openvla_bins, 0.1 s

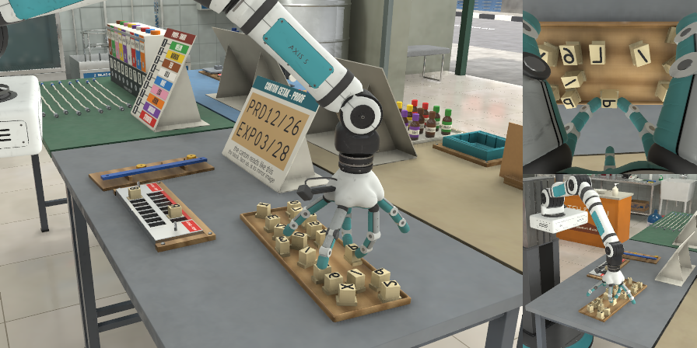R 164 131 1043, 0 94 33, 53 -28 80, 154, tips 0 -119 127, 112 -36 129, 12 16 148, -69 95 130, -20 -7 149. Base. Camera 530, 0 -94 -34

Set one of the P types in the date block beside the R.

122 119 128 128 124 127 246 128 128 128 128 128 128 128 128 128 128 128 128 128 128 128 128 128 128
